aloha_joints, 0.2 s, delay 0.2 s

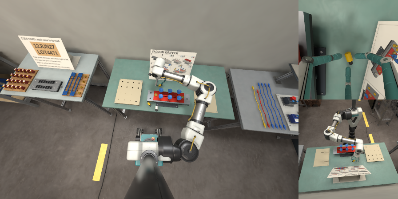R joints 99 30 -95 99 90 -91 97, 626 -96 61, 3 -9 -100, 88 -47 6, 38, tips 0 -26 199, 22 13 200, -22 12 200. Torso joints 295. Base. Camera 105 -5 954, 36 1 -93, 1 -100 0
[1.736, 0.515, -1.663, 1.724, 1.574, -1.581, 1.698, 0.22, 0.000, -0.026, 0.199, 0.022, 0.013, 0.200, -0.022, 0.012, 0.200, 0.295, 0.000, 0.000, 0.000]

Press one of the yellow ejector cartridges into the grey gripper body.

[1.746, 0.439, -1.701, 1.697, 1.543, -1.650, 1.396, 0.22, 0.000, -0.025, 0.199, 0.022, 0.013, 0.200, -0.022, 0.012, 0.200, 0.295, 0.000, 0.000, 0.000]
